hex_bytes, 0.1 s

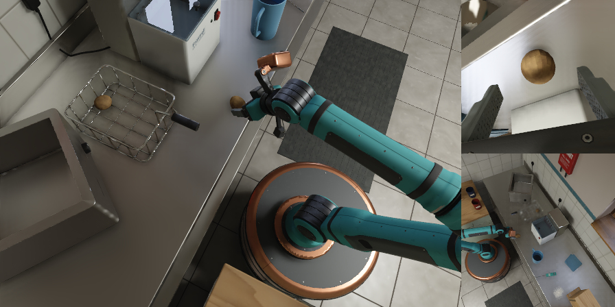R 94 782 505, -40 79 46, -76 0 -65, 83. Camera 1744, 5 92 40, 100 -6 0

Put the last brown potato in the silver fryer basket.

7FB80287B8008008003DF
